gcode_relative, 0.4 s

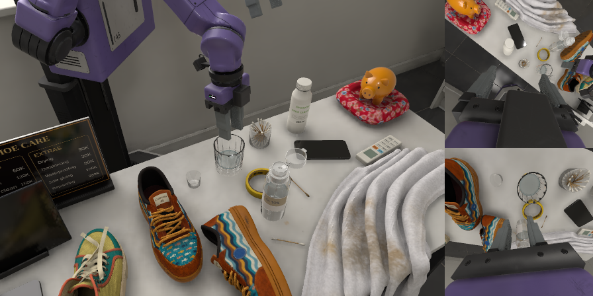R 514 -253 192, 11 -7 -99, 36 93 -3, 34. L 518 26 356, 42 -24 -87, -28 -95 12, 94. Camera 676 -818 721, -22 67 -71, 95 30 0

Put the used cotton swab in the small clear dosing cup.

T1 G91 G1 X63.7 Y54.8 Z-57.2 A-0.9 B-3.8 C-9.4 S28.4
T2 G91 G1 X-0.1 Y0.1 Z0.1 A-0.2 B-0.2 C-0.2 S94.0
